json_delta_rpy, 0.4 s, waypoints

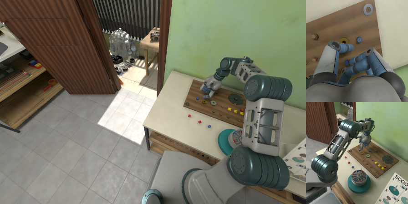R 643 73 870, -7 17 -98, 90 43 0, 33, tips 0 -27 157, -15 0 130, 0 26 157, 23 0 97. Base. Camera 4 191 1542, 51 23 -83, 41 -91 0

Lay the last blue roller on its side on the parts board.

{"arm": {"position": {"x": -21.1, "y": 19.2, "z": -4.5}, "rotation": {"roll": 23.7, "pitch": 10.8, "yaw": 2.4}, "thumb": {"thumb_x": 0.0, "thumb_y": -0.5, "thumb_z": 0.2}, "index": {"index_x": -2.2, "index_y": 0.0, "index_z": -3.1}, "middle": {"middle_x": 0.0, "middle_y": 0.2, "middle_z": -0.3}, "ring": {"ring_x": 0.8, "ring_y": 0.0, "ring_z": 1.9}}}
